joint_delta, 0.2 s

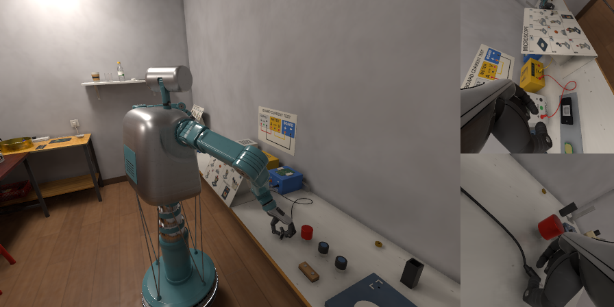R joints 49 85 -95 112 23 -72 123, 275 -554 5, -17 -12 -98, 40 -92 4, 8, tips 17 30 106, 18 64 108, 6 43 74. L joints 94 88 -88 105 115 -55 -70, 459 401 253, 32 10 -94, -29 96 0, 9, tips 18 -30 106, 18 -64 108, 6 -44 74. Torso joints 307. Base. Camera -366 -1021 698, 58 73 -36, 78 -63 -4

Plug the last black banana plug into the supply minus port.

R490483496480491508512501t500500500i500499500m500500501 L500500500500500500501501t500500500i500500500m500500500 B500500500
